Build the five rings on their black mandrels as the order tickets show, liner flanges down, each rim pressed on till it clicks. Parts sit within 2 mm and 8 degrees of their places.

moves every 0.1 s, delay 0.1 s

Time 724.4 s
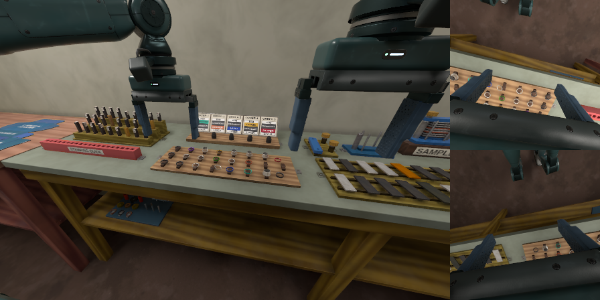C529 R542527295500600500401500517110e600486250 L470537331500600500401500517110e409495287 E509529

hold
B501501501
B504505505
B509510511
B514515517
B518519522
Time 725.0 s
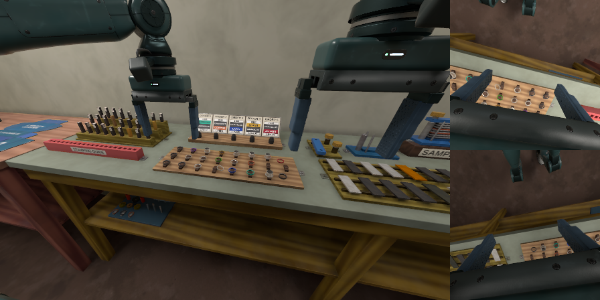C529 R542527295500600500401500517110e599487252 L470537331500600500401500517110e408495288 E509529

B521523526
B524527530
B527531534
B530534537
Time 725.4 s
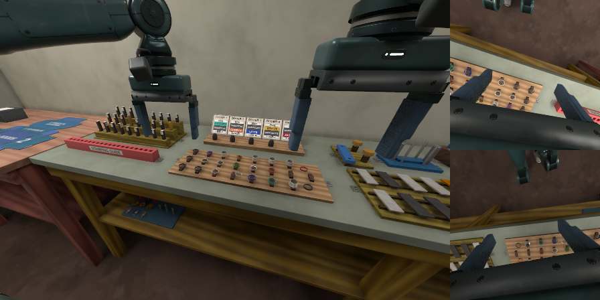C529 R542527295500600500401500517110e598486253 L470537331500600500401500517110e407495288 E509529

B532536540
B533538542
B533539543
B533539543
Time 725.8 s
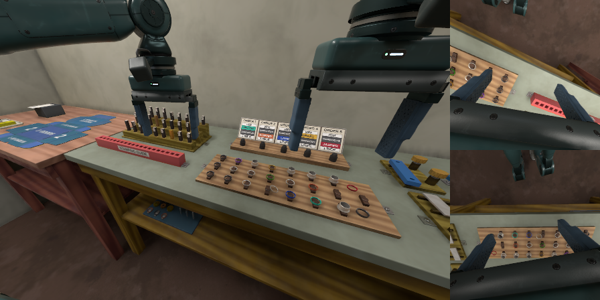C529 R542527295500600500401500517110e600486250 L470537331500600500401500517110e409495287 E509529

B533538542
B533537541
B532536540
B530534538
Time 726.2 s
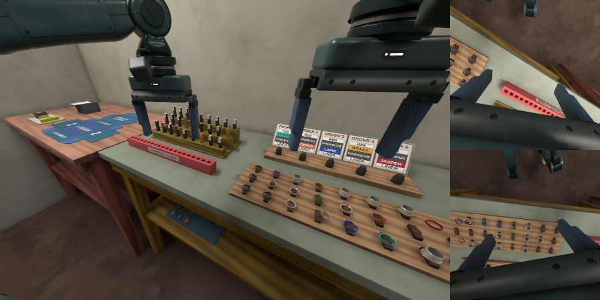C529 R542527295500600500401500517110e600486250 L470537331500600500401500517110e409495287 E509529

B527531534
B524528531
B521524527
B518519522
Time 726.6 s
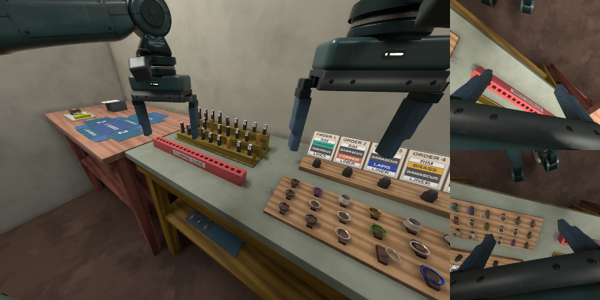C529 R542527295500600500401500517110e599486253 L470537331500600500401500517110e407495287 E509529

B514514517
B509510511
B505506506
hold
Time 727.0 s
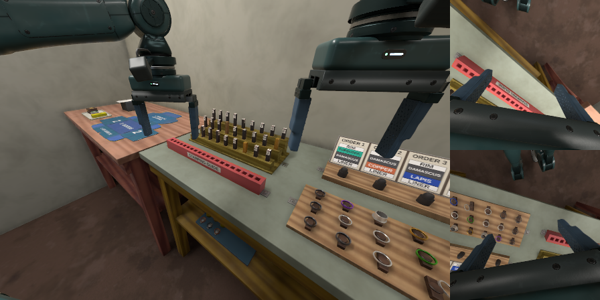C529 R542527295500600500401500517110e600486250 L470537331500600500401500517110e409495287 E509529

hold
hold
hold
hold
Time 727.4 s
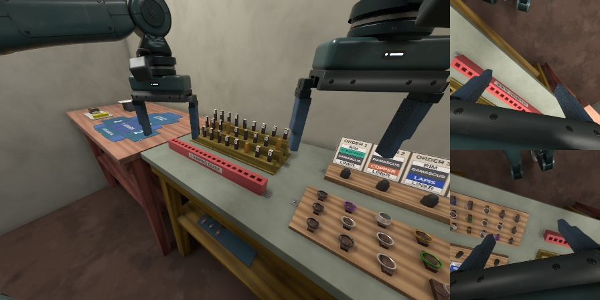C529 R542527295500600500401500517110e600486250 L470537331500600500401500517110e409495287 E509529

E492501
E471503
E438506
E404510
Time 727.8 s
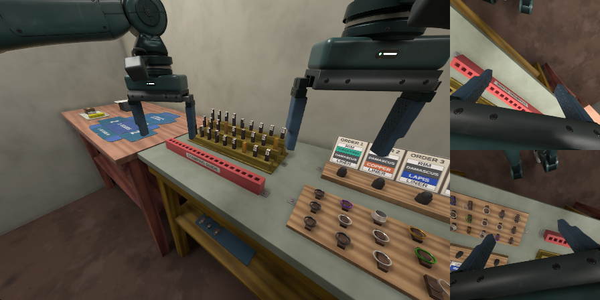C529 R541527296500600500401500515110e600486252 L468537330500600500401500515110e408495286 E508529

E378513
E363515
E363515
E377513
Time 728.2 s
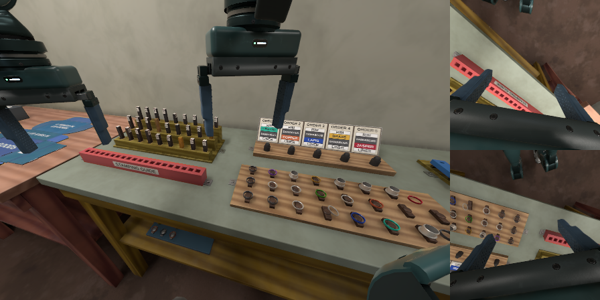C532 R504526307500600500405500468110e576485295 L423536303500600500405500468110e391494236 E481532

E405510
E441506
hold
hold
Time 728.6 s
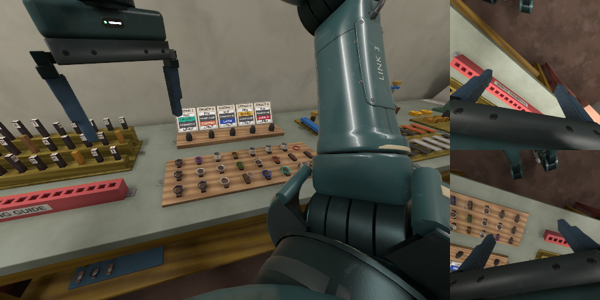C535 R467525300500600500429500429110e538484321 L397535262500600500429500430110e397493187 E455535

hold
hold
hold
hold
R503505509500504500460
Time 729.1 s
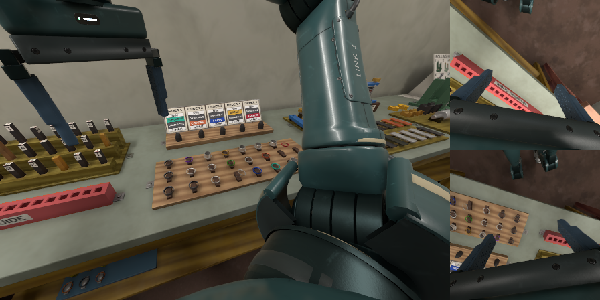C535 R465525299500600500432500427110e534484323 L395535258500600500432500427110e399492183 E452535

R507510519500507500460
R511516531500509500460
R513521539500509500460e521516515
R515524542500509500460e522518515
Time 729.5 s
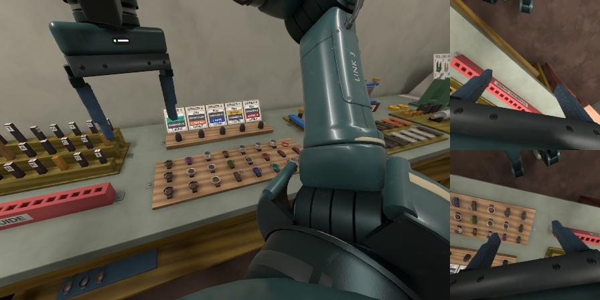C535 R468530308500600500425500434087e538487326 L395535258500600500432500427110e399492183 E452535

R515525543500509500460e522520515
R515525542500509500460e520521514
R515526541501509500500e518521512
R514526541501509500500e517521510
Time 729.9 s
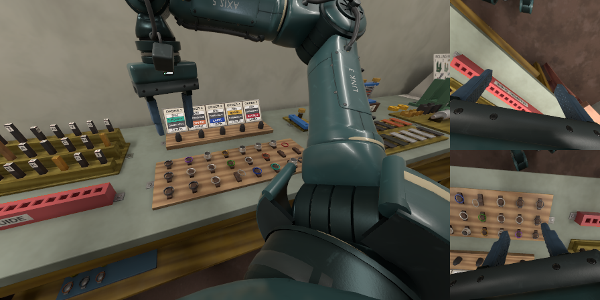C535 R475541326500600499417499445051e548496333 L395535258500600500432500427110e398492183 E452535

R514527541500508500500e515520509
R514529540500509500500
R513531539501509500500
R512533535501509500500
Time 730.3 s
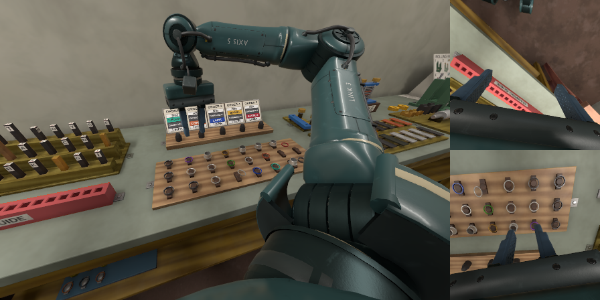C535 R481553344500600499410500456033e555505337 L395535258500600500432500427110e398492183 E452535

R511535532501509500500e509525509
R508531522500509500500e506521507
R504523511500508500500e503516505
R501512504501505500500
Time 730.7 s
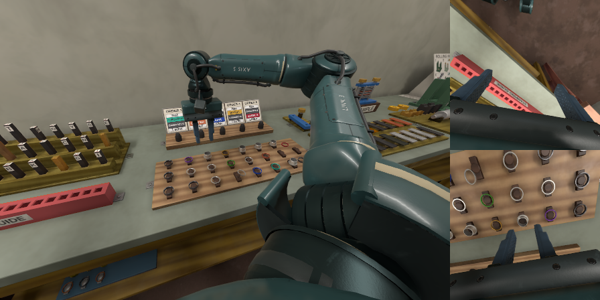C535 R485566355500600499406500467033e558515340 L395535258500600500432500427110e398492183 E452535

hold
hold
hold
R502511501
R503521502
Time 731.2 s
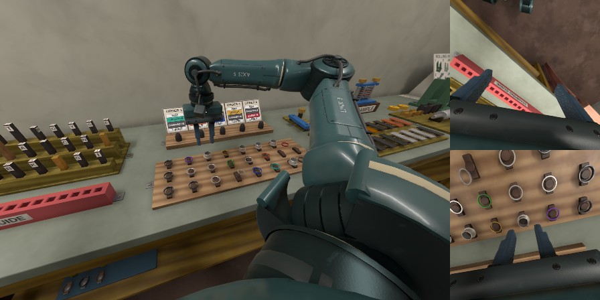C535 R485569356500600500404500471033e559517341 L395535258500600500432500427110e399492183 E452535

R502525502
R501522501e501513504
R500517500e501511503
R500513500e500507502
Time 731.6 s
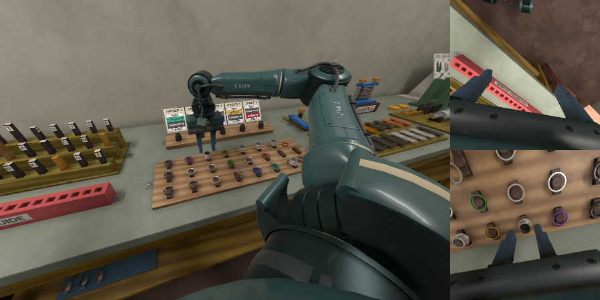C535 R486578356500600500404500471033e560521342 L395535258500600500432500427110e399492183 E452535

R500508500
R500504500
hold
R500501500
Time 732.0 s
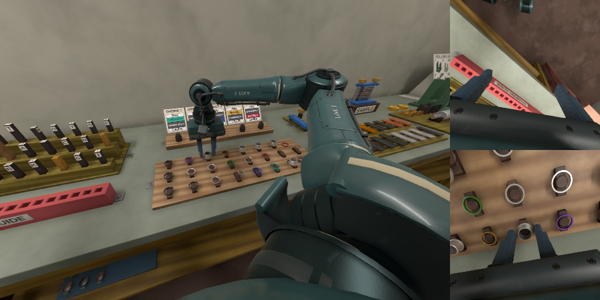C535 R486582356500600500404500471033e560523343 L395535258500600500432500427110e399492183 E452535

R500500500500500500487
hold
hold
hold
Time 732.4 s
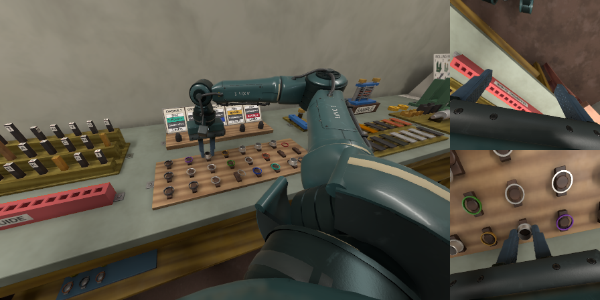C535 R486582356500600500404500471023e560523343 L395535258500600500432500427110e398493183 E452535

R499499501
R498491502
R494483505
R484477513
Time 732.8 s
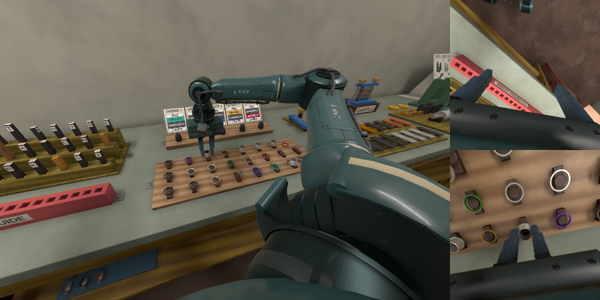C535 R486580357500600500404500471023e559523343 L395535258500600500432500427110e398492183 E452535

R474477521
R467481527
R465487529e457487502
R464492531e454490500
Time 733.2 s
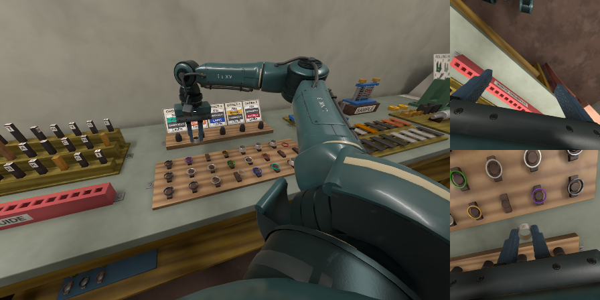C535 R474571367500600500404500471023e548518344 L395535258500600500432500427110e399492183 E452535

R464496532
R465501531500500500500
R467505529
R474508522
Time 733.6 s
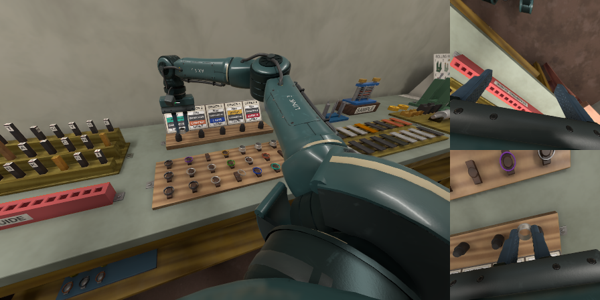C535 R459569380501600500404500471023e527516344 L395535258500600500432500427110e399492183 E452535

R484510514
R493507507
hold
hold
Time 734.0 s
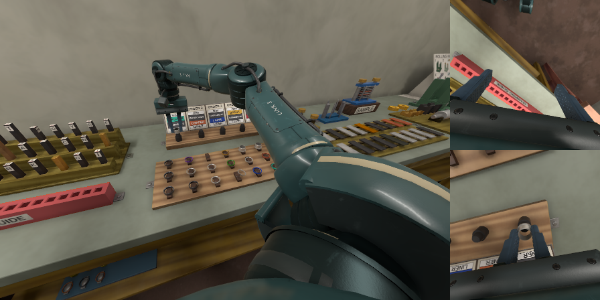C535 R453572385501600500404500471023e514520343 L395535258500600500432500427110e399492183 E452535

hold
hold
hold
R501500501
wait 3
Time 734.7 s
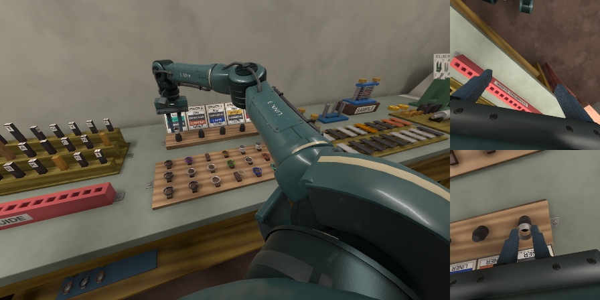C535 R453572386500600500404500471023e515520343 L395535258500600500432500427110e399492183 E452535

R500501499
R501503499
R501506500
R501509500
R500509500
